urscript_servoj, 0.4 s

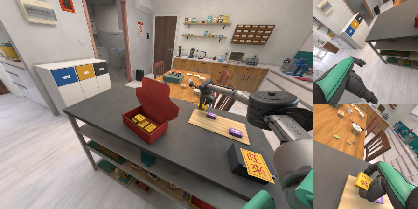R joints 101 57 -111 46 70 -61 68, 589 -644 55, -1 0 -100, 36 -93 -1, 39, tips 15 19 124, 24 72 125, 6 74 125, -10 40 61, -21 39 55. L joints 30 61 7 126 62 -99 28, 448 334 208, 0 0 -100, -100 0 0, 96, tips 15 12 123, 23 -106 124, 6 -106 125, -10 -40 66, -22 -39 60. Torso joints 240. Base. Head -25 25. Camera 143 -39 463, 76 -38 -53, -42 -91 5
servoj([1.7620, 0.9941, -1.9323, 0.7942, 1.2138, -1.0662, 1.1858]) # right
rq_move(152) # right
set_thumb([0.015, 0.019, 0.124]) # right
set_index([0.024, 0.072, 0.125]) # right
set_middle([0.006, 0.074, 0.125]) # right
set_ring([-0.010, 0.040, 0.061]) # right
set_little([-0.021, 0.039, 0.055]) # right
servoj([0.5219, 1.0621, 0.1308, 2.1978, 1.0826, -1.7361, 0.4866]) # left
rq_move(0) # left
set_thumb([0.015, 0.012, 0.123]) # left
set_index([0.023, -0.106, 0.124]) # left
set_middle([0.006, -0.106, 0.125]) # left
set_ring([-0.010, -0.040, 0.066]) # left
set_little([-0.022, -0.039, 0.060]) # left
set_torso([0.240])
set_base([0.000, 0.000, 0.0000])
set_head([-0.4366, 0.4366])

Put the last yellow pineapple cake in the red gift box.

servoj([1.9709, 1.1381, -1.9793, 1.1220, 1.1592, -1.2446, 1.2869]) # right
rq_move(191) # right
set_thumb([0.016, 0.030, 0.123]) # right
set_index([0.023, 0.065, 0.123]) # right
set_middle([0.006, 0.071, 0.124]) # right
set_ring([-0.010, 0.041, 0.058]) # right
set_little([-0.021, 0.040, 0.053]) # right
servoj([0.5251, 1.0634, 0.1320, 2.1988, 1.0851, -1.7385, 0.4876]) # left
set_little([-0.021, -0.038, 0.060]) # left
set_torso([0.239])
set_base([0.000, 0.000, 0.0004])
